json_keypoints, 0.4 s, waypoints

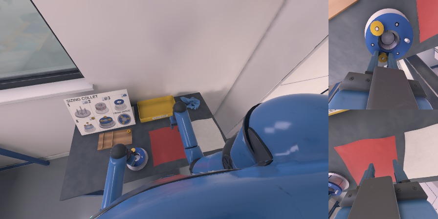R 430 -260 117, 0 1 -100, -15 -99 -1, 54. L 332 102 79, 0 -2 -100, -71 -70 1, 28. Base. Camera 98 -28 876, 54 -22 -81, -38 -92 0
{"right": {"points": [429.5, -260.2, 236.9, 435.6, -223.1, 117.1, 424.4, -296.0, 116.7]}, "left": {"points": [332.1, 103.8, 199.2, 314.7, 85.2, 79.5, 348.7, 118.8, 78.9]}, "base": [0.0, 0.0, 0.000]}

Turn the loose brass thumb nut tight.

{"right": {"points": [428.7, -259.6, 237.3, 435.1, -223.1, 117.3, 424.3, -296.1, 117.2]}, "left": {"points": [332.3, 103.9, 199.0, 311.6, 93.3, 79.3, 350.9, 111.6, 78.7]}, "base": [0.1, 0.1, 0.000]}
